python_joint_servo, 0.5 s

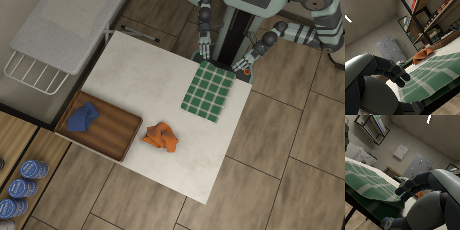R joints -9 49 90 128 -68 -4 -158, 261 -84 20, 59 42 -69, 74 7 67, 37, tips 12 14 105, 20 64 105, 5 64 105, -8 33 55. L joints -5 45 86 129 -70 0 -160, 266 63 26, 58 -43 -69, -75 6 -66, 34, tips 13 -16 104, 20 -63 105, 5 -63 105, -8 -34 55. Torso joints 760. Base. Camera 867 10 1065, -24 -12 -96, -41 91 -1
right.servo_j([-0.152, 0.850, 1.563, 2.231, -1.191, -0.067, -2.752])
right.gripper.move(0.037)
right.move_thumb(0.012, 0.014, 0.105)
right.move_index(0.020, 0.064, 0.105)
right.move_middle(0.005, 0.064, 0.105)
right.move_ring(-0.008, 0.033, 0.055)
left.servo_j([-0.094, 0.780, 1.509, 2.244, -1.225, -0.009, -2.801])
left.gripper.move(0.034)
left.move_thumb(0.013, -0.016, 0.104)
left.move_index(0.020, -0.063, 0.105)
left.move_middle(0.005, -0.063, 0.105)
left.move_ring(-0.008, -0.034, 0.055)
torso.move(0.760)
base.move(0.000, 0.000, 0.000)

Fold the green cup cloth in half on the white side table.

right.servo_j([-0.126, 0.839, 1.570, 2.183, -1.201, -0.154, -2.730])
right.gripper.move(0.050)
right.move_thumb(0.013, 0.008, 0.105)
right.move_index(0.020, 0.071, 0.105)
right.move_middle(0.005, 0.071, 0.105)
left.servo_j([0.106, 0.808, 1.627, 2.359, -1.113, 0.326, -2.752])
